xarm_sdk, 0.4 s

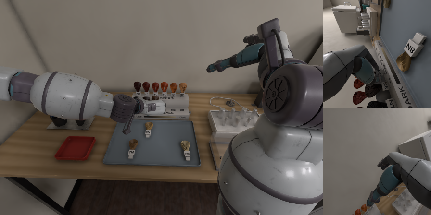R 672 24 402, 62 68 -39, 79 -52 33, 119, tips 21 -14 152, 30 130 154, 6 130 155. L 747 307 69, 75 37 -55, -45 89 -3, 9, tips 22 -37 153, 24 -76 155, 9 -56 81. Camera 226 35 540, 71 32 -63, 42 -91 0
right.set_servo_cartesian([672.3, 24.5, 401.7, 140.0, -59.3, 92.2])
right.set_gripper_position(850)
right.move_thumb(21.3, -13.6, 151.9)
right.move_index(29.9, 129.6, 153.6)
right.move_middle(5.7, 130.3, 154.5)
left.set_servo_cartesian([746.6, 307.5, 68.7, -177.3, 56.9, -150.8])
left.set_gripper_position(61)
left.move_thumb(22.1, -36.9, 153.1)
left.move_index(23.6, -76.1, 154.9)
left.move_middle(9.0, -55.5, 81.2)

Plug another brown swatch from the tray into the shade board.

right.set_servo_cartesian([672.5, 24.8, 401.6, 140.0, -59.3, 92.2])
right.move_thumb(21.2, -13.5, 151.9)
left.set_servo_cartesian([747.1, 308.6, 63.2, -177.4, 56.4, -150.4])
left.set_gripper_position(0)
left.move_thumb(24.1, -50.1, 150.1)
left.move_index(25.6, -63.2, 151.5)
left.move_middle(9.0, -56.1, 79.2)
